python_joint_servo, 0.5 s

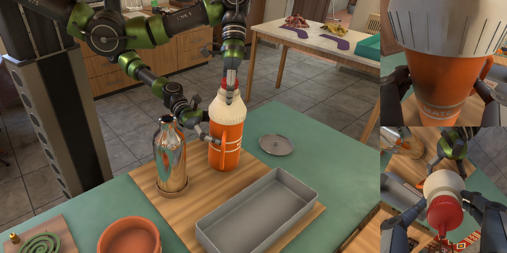R joints -41 52 56 -42 -110 -93, 611 152 1146, 0 0 -100, -50 86 0, 62, tips 0 -39 146, 12 39 147, -12 40 147. L joints -9 -11 93 86 -19 8, 606 151 1003, 96 21 -19, 21 -98 0, 96, tips 0 55 145, 12 -58 146, -12 -58 146. Torso joints 764. Base. Camera 936 -453 1520, -49 64 -59, 80 60 -1
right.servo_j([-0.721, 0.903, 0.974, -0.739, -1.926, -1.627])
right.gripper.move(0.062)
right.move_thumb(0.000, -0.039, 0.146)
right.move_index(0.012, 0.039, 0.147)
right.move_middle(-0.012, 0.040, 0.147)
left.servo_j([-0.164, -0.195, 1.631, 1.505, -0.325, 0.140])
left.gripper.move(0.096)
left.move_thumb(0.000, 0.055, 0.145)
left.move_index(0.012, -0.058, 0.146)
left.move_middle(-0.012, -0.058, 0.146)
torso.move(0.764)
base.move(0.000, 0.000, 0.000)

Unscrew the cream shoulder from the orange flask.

right.servo_j([-0.721, 0.831, 1.116, -0.712, -1.780, -1.912])
right.gripper.move(0.043)
right.move_thumb(0.000, -0.023, 0.142)
right.move_index(0.012, 0.026, 0.145)
right.move_middle(-0.012, 0.028, 0.145)
left.servo_j([0.029, -0.170, 1.611, 1.490, -0.768, 0.090])
left.gripper.move(0.081)
left.move_thumb(0.000, 0.028, 0.144)
left.move_index(0.012, -0.034, 0.147)
left.move_middle(-0.012, -0.034, 0.147)
